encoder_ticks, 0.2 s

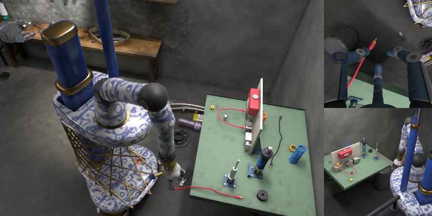R joints 7 51 3 126 -34 -4 -90, 425 -7 648, 11 7 -99, -48 88 1, 40, tips 0 -28 146, 24 14 146, -24 14 146. Torso joints 475. Base. Camera 743 -520 1923, -38 51 -77, 80 60 0
2132,2631,2087,3481,1666,2006,1019,40,0,-28,146,24,14,146,-24,14,146,475,0,0,2048

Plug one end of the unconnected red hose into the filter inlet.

2120,2639,2127,3407,1640,2181,991,40,0,-27,147,25,14,146,-23,14,147,475,0,0,2048
